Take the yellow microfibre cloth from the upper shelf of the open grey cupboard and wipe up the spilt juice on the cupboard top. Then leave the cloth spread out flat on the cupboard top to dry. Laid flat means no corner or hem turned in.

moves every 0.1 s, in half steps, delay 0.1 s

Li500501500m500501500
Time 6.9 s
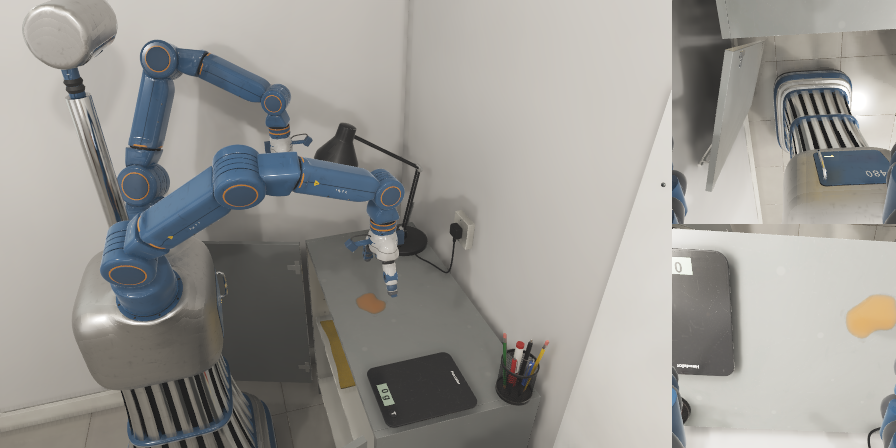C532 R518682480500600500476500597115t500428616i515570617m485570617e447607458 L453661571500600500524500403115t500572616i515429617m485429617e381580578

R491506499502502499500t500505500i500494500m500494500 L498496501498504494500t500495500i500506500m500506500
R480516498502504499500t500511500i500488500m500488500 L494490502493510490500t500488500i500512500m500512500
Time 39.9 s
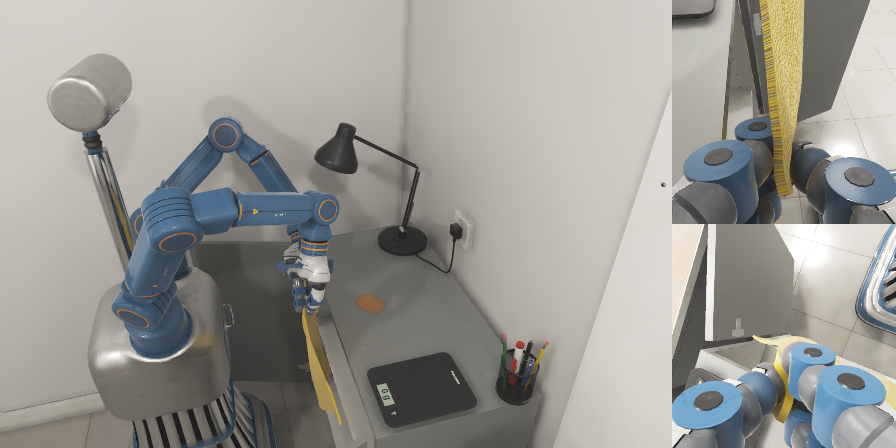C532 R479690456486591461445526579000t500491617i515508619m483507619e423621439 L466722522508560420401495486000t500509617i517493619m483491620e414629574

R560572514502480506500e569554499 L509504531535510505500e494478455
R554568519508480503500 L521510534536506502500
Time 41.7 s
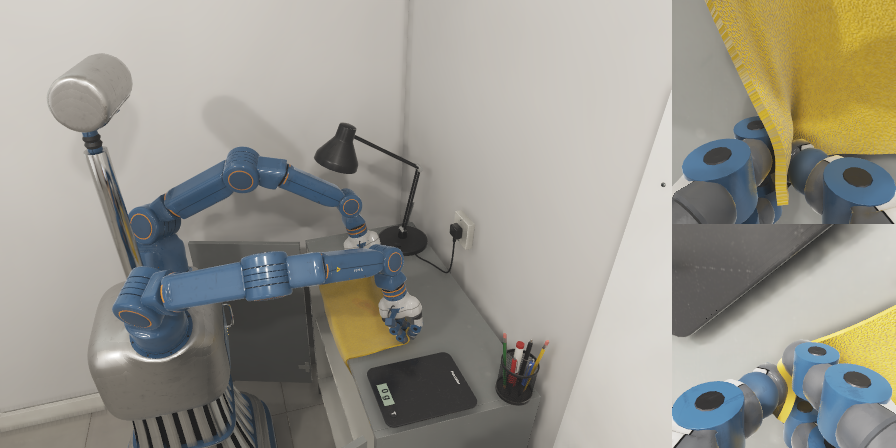C532 R539730478532594486414535537000t500492616i516508620m482507619e456660448 L518729548531595492405530491000t500508616i518493619m483491620e431646544

R571494513502490475500 L569502519505498481500
R572496515502490475500 L567502519503496481500
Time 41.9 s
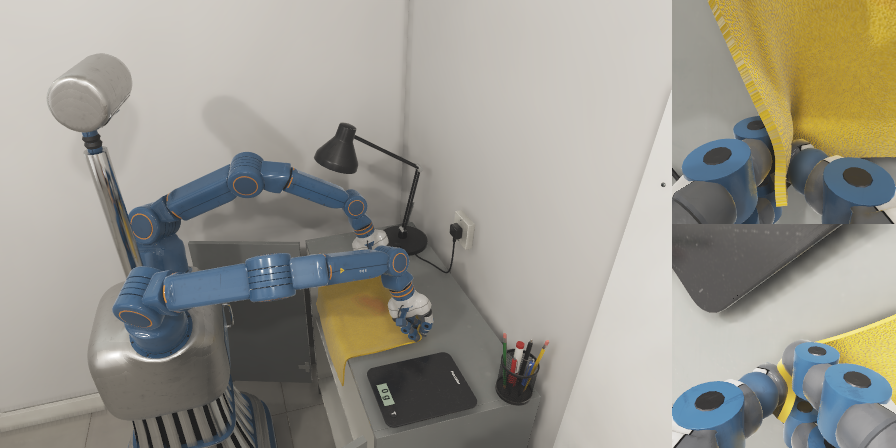C532 R546730480540591489415542533000t500492616i516508620m482507619e458663451 L526729550538592494408538491000t500508616i518493619m483491620e433651545

R572496515502492475500 L567502519502496480500
R572496515502492475500 L569502519504498479500
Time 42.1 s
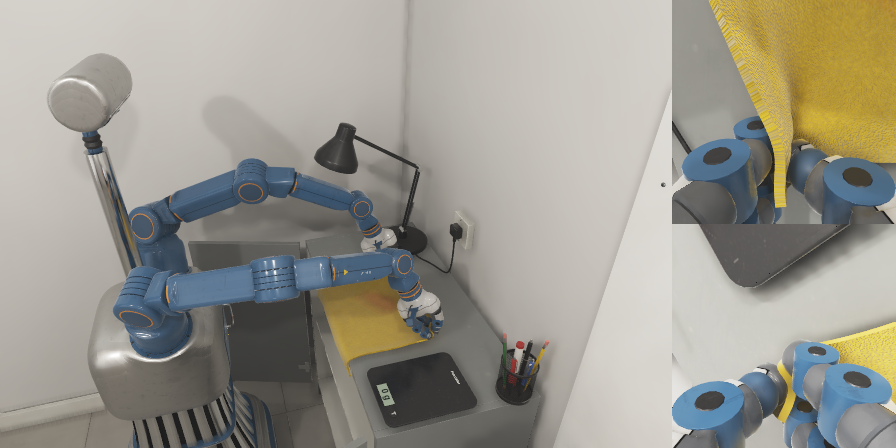C532 R554730482548587491418549531000t500492616i516508620m482507619e460666454 L533729552545589495411544490000t500508616i518493619m483491620e436656546

R571496513501490476500 L569502519505498481500
R566494513501492478500 L564502518503496481500
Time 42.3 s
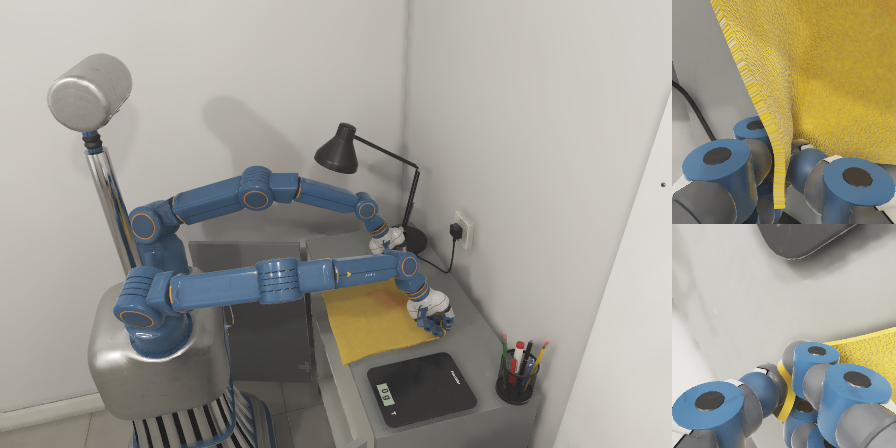C532 R562731484556583493421555528000t500492616i516508620m482507619e461671458 L541729553551586498414551491000t500508616i518493619m482491620e438664547

R542494506500496485500 L539504514
R515494500 L511502506500500496500
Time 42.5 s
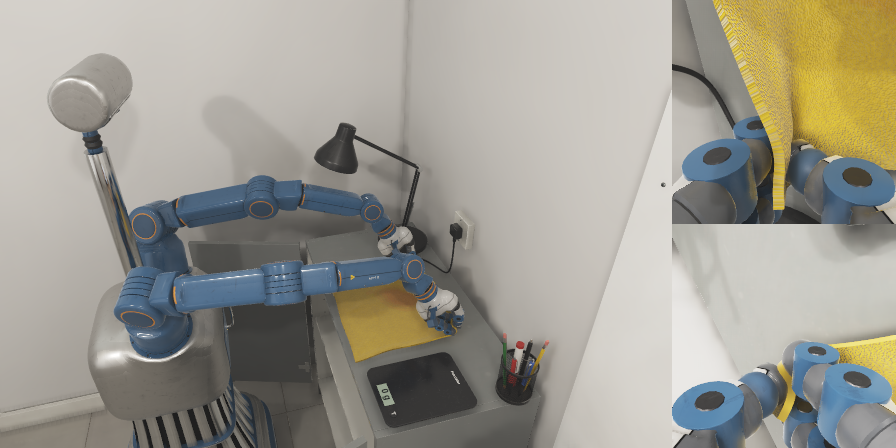C532 R567731485560580494424559526000t500492616i516508620m482507619e462675461 L546730555555584499417555490000t500508616i518493619m482491620e440670549

hold
hold
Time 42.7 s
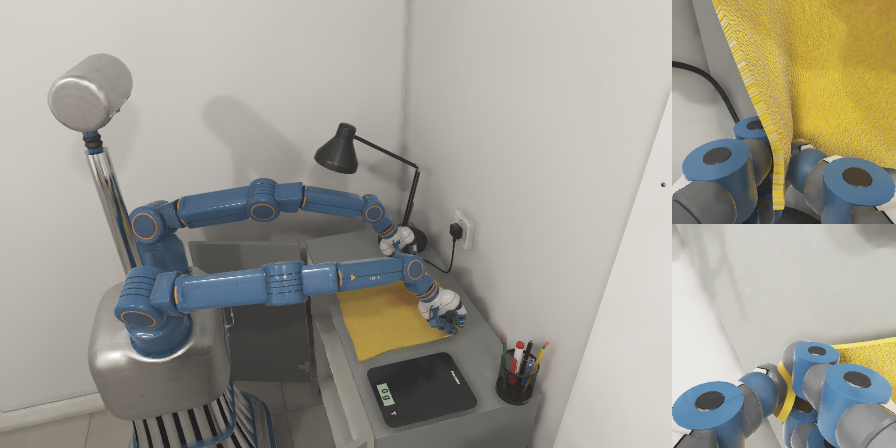C532 R567730485561579494424560526000t500492616i516508620m482507619e462675462 L546729555556583499417556490000t500508616i518493619m482491620e440670549

hold
hold
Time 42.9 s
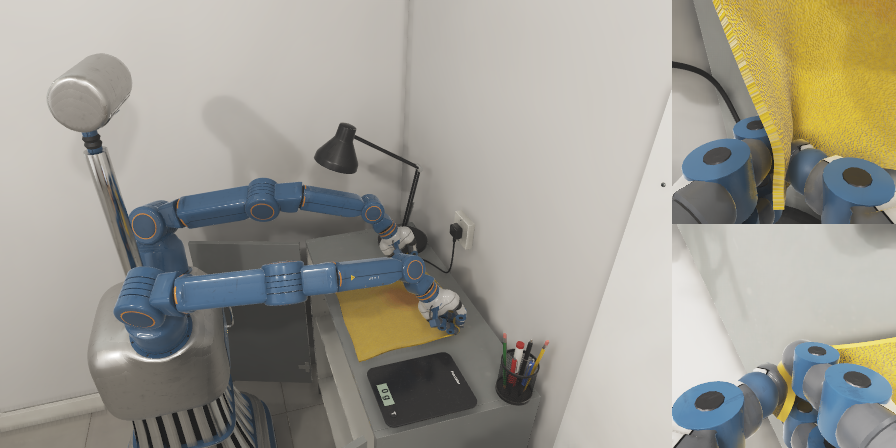C532 R567731485561579494424560526000t500492616i516508620m482507619e462675462 L546729555556583499417556490000t500508616i518493619m482491620e440670549

hold
hold
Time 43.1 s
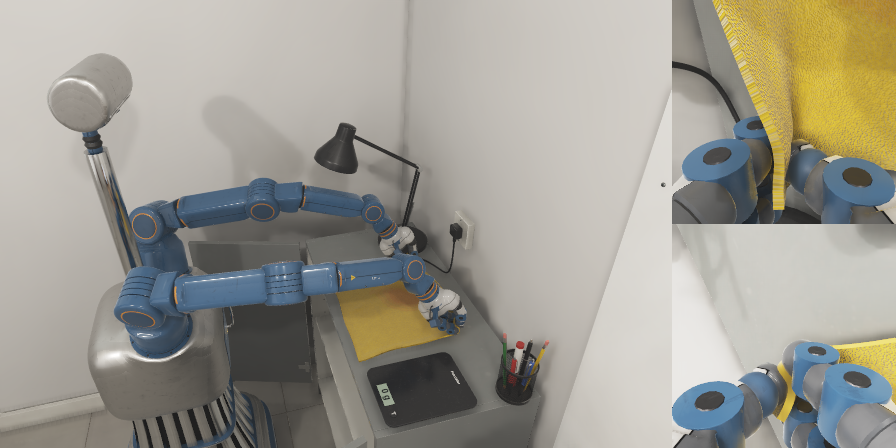C532 R567731485561579494424560526000t500492616i516508620m482507619e462675462 L546729555556583499417556490000t500508616i518493619m482491620e440670549

R501492497t500507495i499495497m503497498 L497500503t500493495i497504498m502506497
R501490497t500495499i499506500m503507500 L497498503t500506500i497494501m502495500
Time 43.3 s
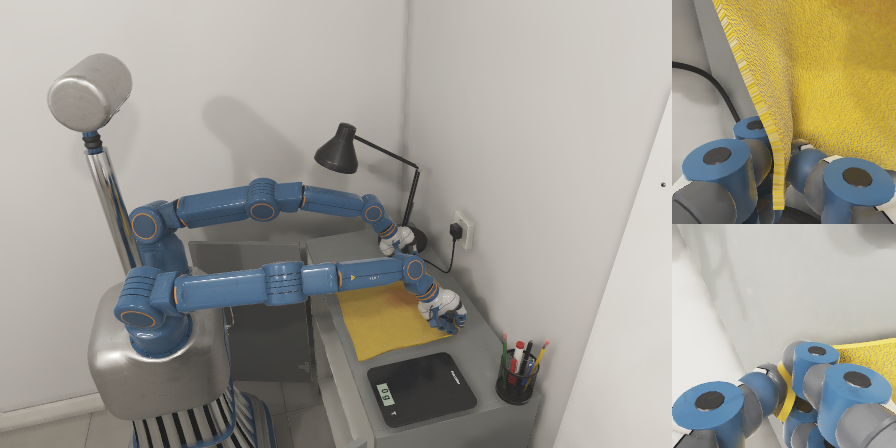C532 R567730485561579494424560526000t500492616i516508620m482507619e462675462 L546729555556583499417556490000t500508616i518492619m482491620e440670549

R501488497t500483500i499515500m503518499 L496496502t500516500i497484499m502485498
R500486496501500497500t500480500i499518498m503520498 L497494503t500521500i497481499m502482498
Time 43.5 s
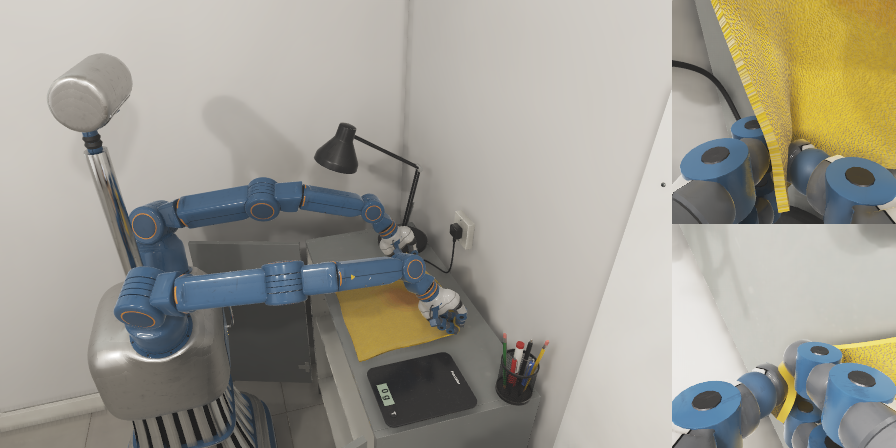C532 R567730485561579494424560526000t500488616i515512619m482509619e462675462 L546729555556583499417556490000t500512616i517490620m483490620e440669549

R503474497506500493500t500482500i500519498m503521498e494488476 L500482504504498498500t500521499i498481497m502482498
R505462496509498490500i500512499m501514500 L502468504507498497500t500512500i500486500m501487500
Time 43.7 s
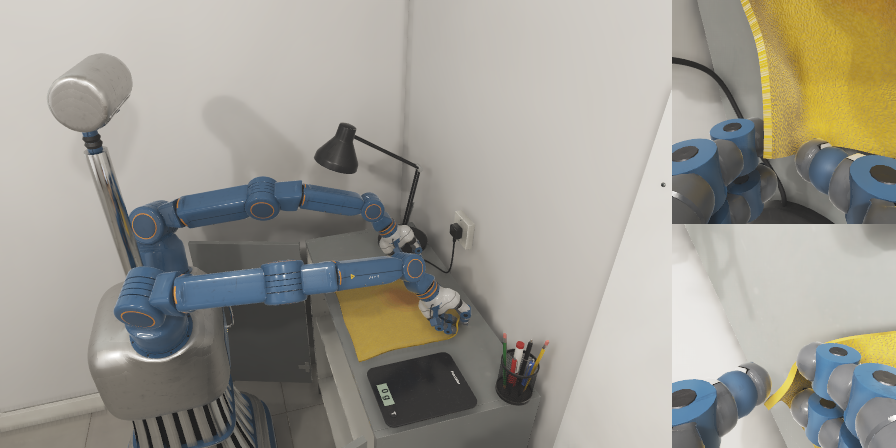C532 R567728485563578496426561526023t500476616i515521618m484521617e462673459 L546727556556583500418556491022t500524616i515480618m484479618e440668549

R507452495509496485500m501507500 L502456504512496497500i500492499m501492499
R504450494508498483500t500498500i500503500m500503500 L502452506512496497500
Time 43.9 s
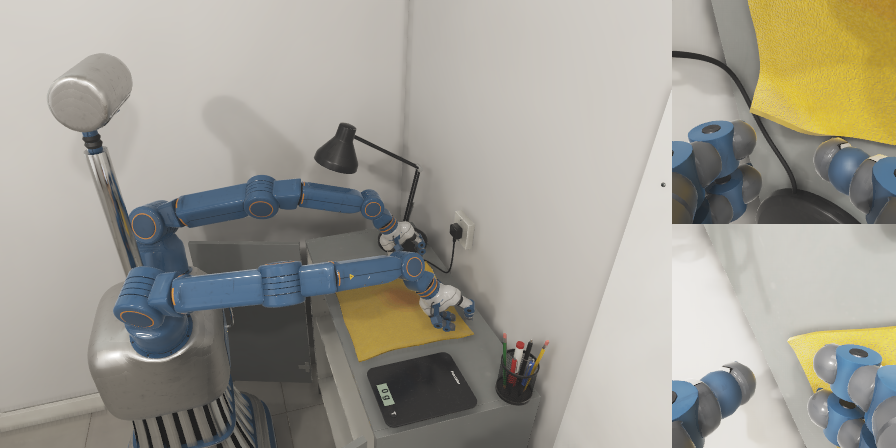C532 R568723484567574499429565527033t500471616i515527618m485527618e461670456 L547722556557582505419557492033t500529616i515473618m485474618e439667547

R493446483505498485500 L498444496514496496500
R476444469497500488500 L489436485516494497500m500499500
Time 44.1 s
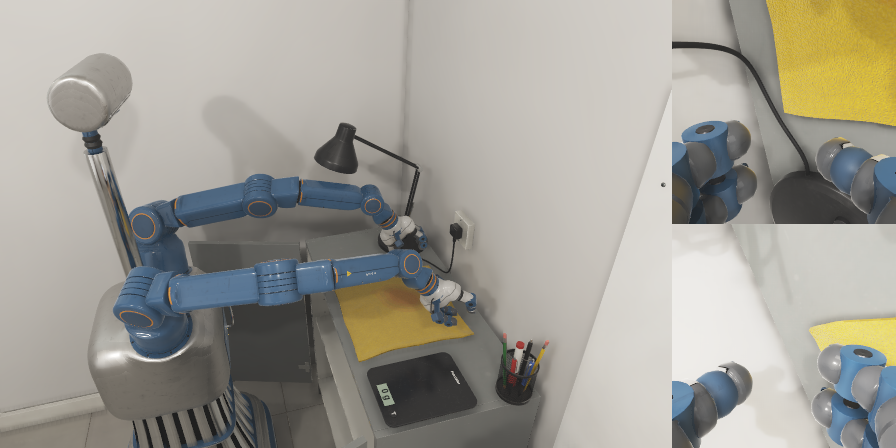C532 R568717482571570501432568528035t500471616i515528618m485528617e459665452 L547716556558581509419559494035t500530616i515472617m485472617e438664545

R451448451487506495500 L474430459516494502500
R430458438477512501500 L462430440514494507500
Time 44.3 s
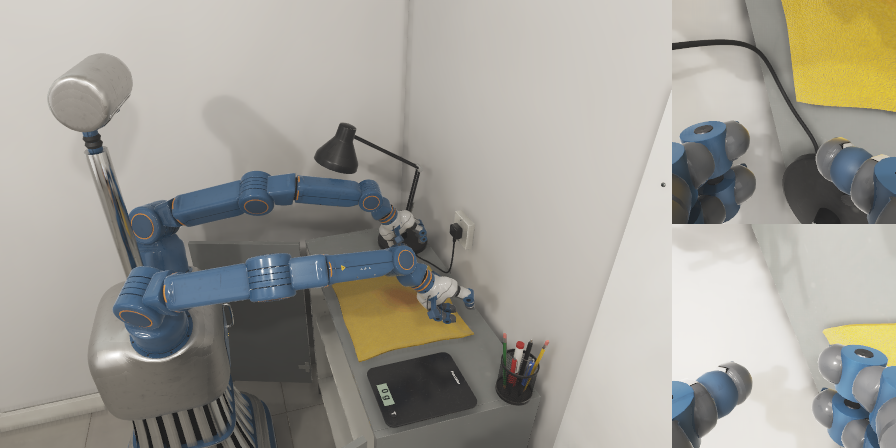C532 R563711477573568496435571526035t500471616i515528618m485528617e455656447 L544709552558580516419559496035t500530616i515472617m485472617e436659539

R424464434471512504500e454426469 L457432434515496509500
R424468434471512504500e456436473 L458434433515496509500
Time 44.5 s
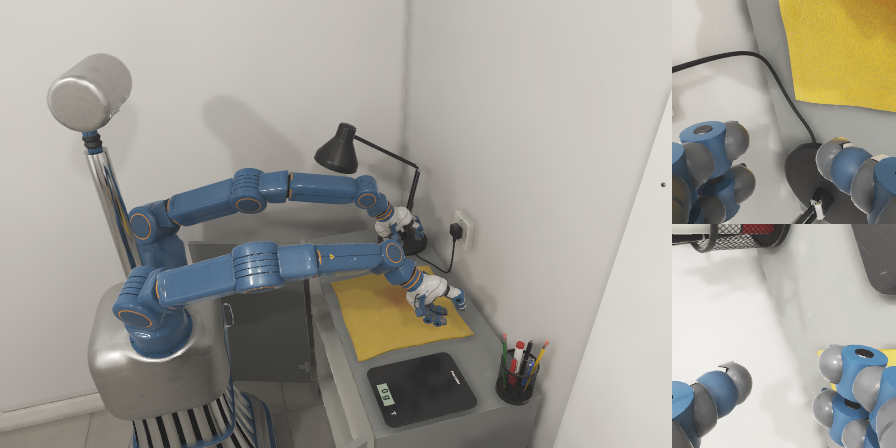C532 R554707470572568485435573521035t500471616i515528618m485528617e450648444 L540701545555581521418557497035t500530616i515472617m485472617e433654533

R430470438474512505500 L460442437512494508500
R438472446476512504500 L466448445511496506500
